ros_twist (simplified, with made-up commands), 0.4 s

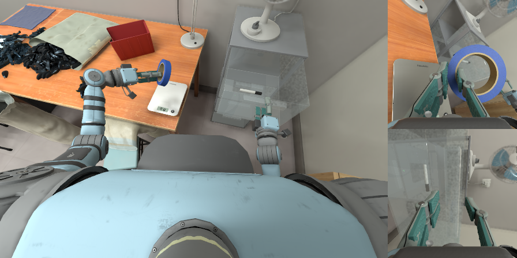R 403 -287 187, 96 -20 -19, 18 -4 98, 50. L 529 187 216, 51 -78 -37, -40 -60 70, 15. Camera 79 2 655, 40 1 -92, 4 -100 0

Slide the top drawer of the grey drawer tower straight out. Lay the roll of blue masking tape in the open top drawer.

right_twist: {linear: {x: -0.060, y: 0.040, z: 0.011}, angular: {x: 0.19, y: 0.03, z: 0.20}}
right_gripper: {position: 0.050}
left_twist: {linear: {x: -0.042, y: -0.137, z: 0.046}, angular: {x: -0.48, y: -0.33, z: -0.34}}
left_gripper: {position: 0.000}
